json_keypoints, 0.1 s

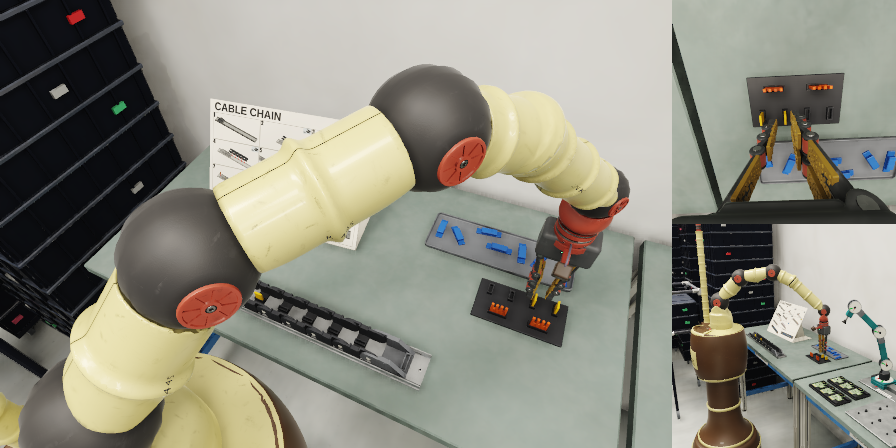R 612 -426 67, 1 1 -100, 0 100 1, 22. Base. Camera 37 -313 824, 56 35 -75, 45 -89 -8
{"arm": {"points": [611.1, -427.4, 187.5, 611.9, -447.2, 67.3, 612.1, -405.3, 67.7]}, "base": [0.0, 0.0, 0.000]}

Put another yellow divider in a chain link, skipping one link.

{"arm": {"points": [611.8, -424.8, 187.4, 612.7, -444.7, 67.2, 612.9, -402.7, 67.6]}}
